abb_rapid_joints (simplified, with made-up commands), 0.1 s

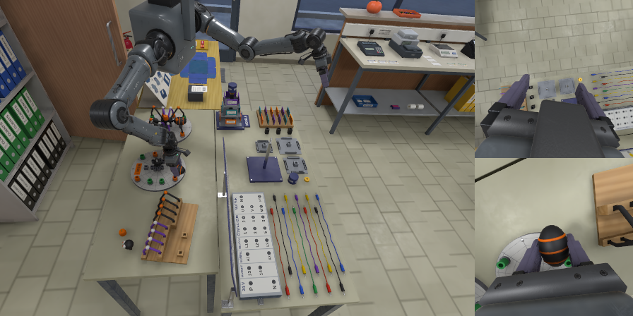R joints 16 85 -94 127 -1 -45 -97, 156 -368 102, 20 -4 -98, 13 -99 7, 50. L joints 68 -8 -16 52 -3 -92 21, 775 92 521, 50 6 -87, 4 -100 -5, 94. Torso joints 607. Base. Camera 581 -1140 1133, -11 68 -73, 97 24 8
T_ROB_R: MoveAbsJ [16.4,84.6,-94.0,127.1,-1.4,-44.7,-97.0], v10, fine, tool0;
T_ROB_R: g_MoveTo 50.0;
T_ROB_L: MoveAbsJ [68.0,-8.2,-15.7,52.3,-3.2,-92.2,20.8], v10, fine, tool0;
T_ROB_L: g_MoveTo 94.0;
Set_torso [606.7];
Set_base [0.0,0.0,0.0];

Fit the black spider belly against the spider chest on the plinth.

T_ROB_R: MoveAbsJ [10.7,80.1,-98.6,129.3,15.0,-49.1,-114.0], v400, fine, tool0;
T_ROB_R: g_MoveTo 40.1;
T_ROB_L: MoveAbsJ [68.0,-8.2,-15.7,52.2,-3.2,-92.1,20.8], v10, fine, tool0;
